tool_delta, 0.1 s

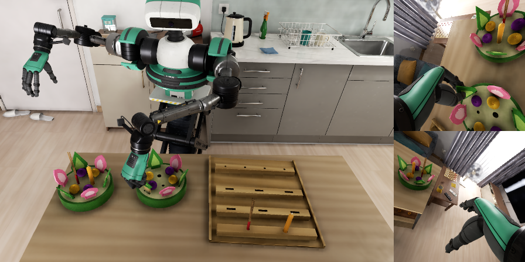R -593 538 988, 0 100 0, -26 0 -97, 96, tips 15 -12 123, 21 106 124, 4 106 125, -13 107 122, -28 104 102. L -163 686 633, 25 93 25, 57 -36 74, 0, tips 17 -37 125, 24 -52 126, 6 -52 125, -10 -42 57, -22 -41 52. Base. Camera 1630, 2 60 80, 100 -3 0

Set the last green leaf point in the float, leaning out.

R500500500 L499501501502503501500t499491497i498505499m500504499r500501500l501500500 B500500500
